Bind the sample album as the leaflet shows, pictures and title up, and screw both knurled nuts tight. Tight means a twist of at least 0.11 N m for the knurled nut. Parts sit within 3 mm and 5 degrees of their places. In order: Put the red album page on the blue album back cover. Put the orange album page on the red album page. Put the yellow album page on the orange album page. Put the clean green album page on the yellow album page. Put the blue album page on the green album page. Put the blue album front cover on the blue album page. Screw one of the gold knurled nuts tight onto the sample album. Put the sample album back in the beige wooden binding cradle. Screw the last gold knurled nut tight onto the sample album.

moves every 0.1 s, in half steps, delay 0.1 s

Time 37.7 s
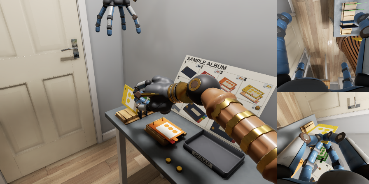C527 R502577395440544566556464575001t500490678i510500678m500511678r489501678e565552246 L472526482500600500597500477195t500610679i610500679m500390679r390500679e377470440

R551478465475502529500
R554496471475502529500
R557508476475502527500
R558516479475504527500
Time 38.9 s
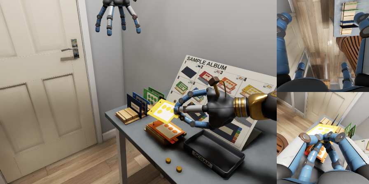C527 R538585381420534549560547565001t500490678i510500677m500511678r489501678e571547245 L472526482500600500597500477195t500610679i610500679m500390679r390500679e377471440

R537544492475504527500
R530552497476504525500
R523558499476506525500m502470478r531497477
R519556498476506523500
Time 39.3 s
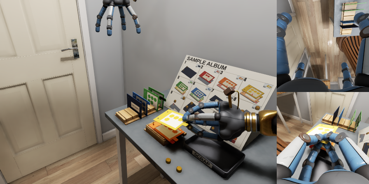C527 R546596380415526546549570552001t500490678i510500677m500511678r489501678e570547254 L472526482500600500597500477195t500610679i610500679m500390679r390500679e377471440

R511536498485502513500
hold
hold
hold
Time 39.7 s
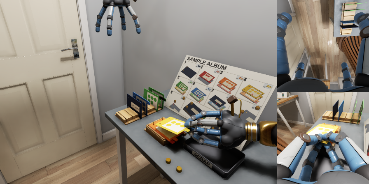C527 R547601380414523545545576547001t500490678i510500677m500511678r489501678e569547258 L472526482500600500597500477195t500610679i610500679m500390679r390500679e377471440

R490500508498500500500
R483502521
R480500526496498499500e502488535
R480500522e505488532
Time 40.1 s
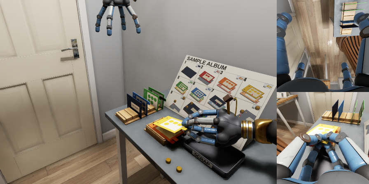C527 R544602384414525544545577545001t500490678i510500677m500511678r489501678e569546262 L472526482500600500597500477195t500610679i610500679m500390679r390500679e377471440

R486500515498500500500t499522485i472501479r531496477
R490500508498500500500
R493500504
hold
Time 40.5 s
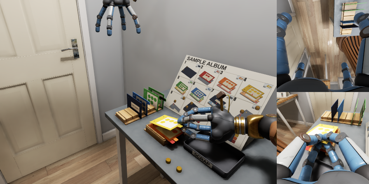C527 R542602388414526543545577544001t500490678i510500677m500511678r489501678e569545265 L472526482500600500597500477195t500610679i610500679m500390679r390500679e377471440

R499502498
R499504498
R499504498
R499502496
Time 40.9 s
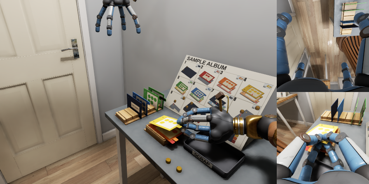C527 R541603388414526543545577545001t500490678i510500677m500511678r489501678e569546266 L472526482500600500597500477195t500610679i610500679m500390679r390500679e377471440

R501500496
hold
R500498500497500497500t499522485m503471479r531495477
R498500500495500497500
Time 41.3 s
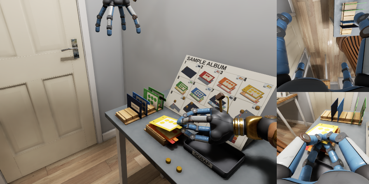C527 R542604388414526543545577544001t500490678i510500677m500511678r489501678e569546266 L472526482500600500597500477195t500610679i610500679m500390679r390500679e377471440

R496500499493500496500
R496498499493500494500
hold
hold
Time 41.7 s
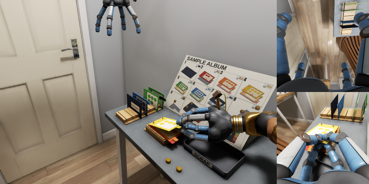C527 R541604388415531542548578540001t500490678i510500677m500511678r489501678e570544266 L472526482500600500597500477195t500610679i610500679m500390679r390500679e377471440

hold
Rt499517489i478501485m502477485r524496483
Rt500506497i492500496m501492496r509498496
Rt500499500i501500500m500501500r499500500
Rt500499500i501500500r499500500
Rt500499499i501500499m500501499r499500499
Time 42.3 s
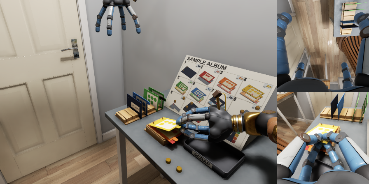C527 R541604388415531542548578541006t500488679i513499678m499513679r487501679e570544266 L472526482500600500597500477195t500610679i610500679m500390679r390500679e377471440

Rt500498499i502500499m500501499r499499499
Rt500494499i505500499m501505499r495499499
Rt500487500i510501500m501509500r489499499
Rt500490500i510501501r489499500
Rt500495501i506500502m500506501r493499501
